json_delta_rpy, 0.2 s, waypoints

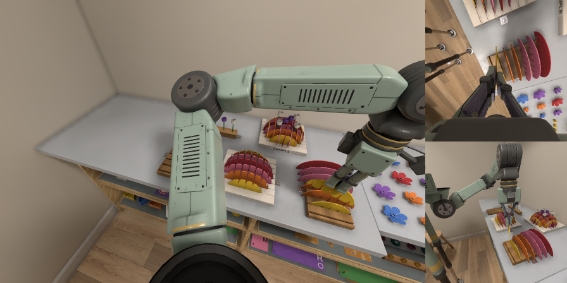R 443 -326 155, 0 -1 -100, 76 -65 0, 1. Base. Camera 238 -5 514, 72 -4 -70, -6 -100 0

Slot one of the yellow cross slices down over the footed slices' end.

{"arm": {"position": {"x": 14.7, "y": 15.7, "z": 1.9}, "rotation": {"roll": 0.6, "pitch": 0.0, "yaw": -9.3}, "grip": 0.00}, "base": {"forward": -0.1, "left": -0.2, "turn_left": 0.0}}
